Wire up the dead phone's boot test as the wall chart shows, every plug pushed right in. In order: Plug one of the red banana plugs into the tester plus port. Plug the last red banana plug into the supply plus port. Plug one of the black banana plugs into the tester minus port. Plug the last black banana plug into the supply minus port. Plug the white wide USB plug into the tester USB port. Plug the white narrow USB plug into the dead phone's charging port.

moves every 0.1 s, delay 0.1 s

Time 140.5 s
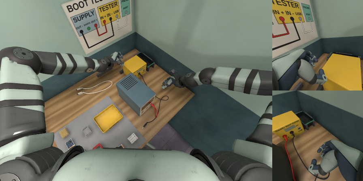C561 R543645338429570491531543585015t514520590i514558592m505537562r492534555e611561280 L478633381559576528515524404016t514481590i514442591m505463562r491466555e416560303 E501560

R514505453498480494500 L455504472510503498500
R510508452495479493500 L454505472506501498500
R505508454495479493500 L455504473501500497500
R501508457497479494500e504501493 L454504473497499496500
R494507464500479497500 L454504473495497495500
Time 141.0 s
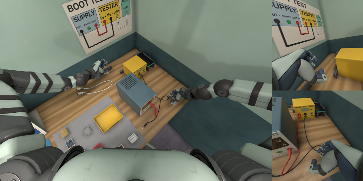C561 R550648313444576466503543590015t514520590i514558592m505537562r492534555e619561267 L455635367562570536513537408015t514480591i514442591m505463562r491466555e397564290 E501560

R487505471504478500500 L454504473493496495500
R480504479507478503500 L454504473491496497500
R475503485510479506500 L455504475489496499500e478497462
R471503487512479508500 L455506475487495501500e481494461
R471502489512479508500 L456507475486494503500e487492467
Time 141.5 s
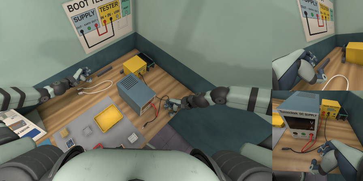C561 R543651299460580455467534588015t514520590i514558592m505537562r492534555e619563269 L430638353564570531521522405015t514480591i514442591m505463562r491466555e382563271 E501560

R471502489512479508500 L457508476485494506500
R471502489512480509500 L457508477483494507500
R473505489511482508500 L457508478482494508500
R478508490509486506500 L460508480483494509500
R483509491506490504500 L465507483486494508500
